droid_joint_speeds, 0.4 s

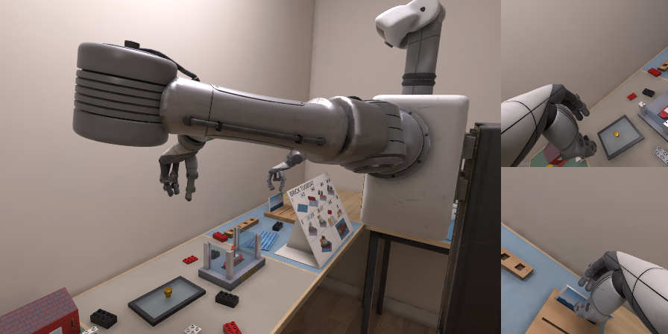R joints 55 76 -80 79 77 -27 27, 699 -573 952, -1 2 -100, 100 -1 -1, 29, tips 15 28 134, 26 74 135, 6 74 135, -11 44 71. L joints 74 81 -63 123 -111 68 -121, 543 239 1153, 0 0 -100, -100 10 0, 47, tips 13 -19 134, 26 -82 136, 7 -83 136, -11 -43 71. Torso joints 829. Base. Camera -21 777 1387, 54 -82 -21, -83 -55 2

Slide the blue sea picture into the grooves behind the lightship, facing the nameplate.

[-0.06, -0.31, 0.08, -0.74, 0.71, 0.05, -0.92, 0.71, 0.000, 0.000, 0.000, 0.000, 0.000, 0.000, 0.000, 0.000, 0.000, 0.000, 0.000, 0.000, -0.01, 0.00, 0.00, 0.01, -0.01, 0.00, 0.01, 0.54, 0.000, 0.000, 0.000, 0.000, 0.000, 0.000, 0.000, 0.000, 0.000, 0.000, 0.000, 0.000, 0.005, 0.000, 0.000, 0.000]
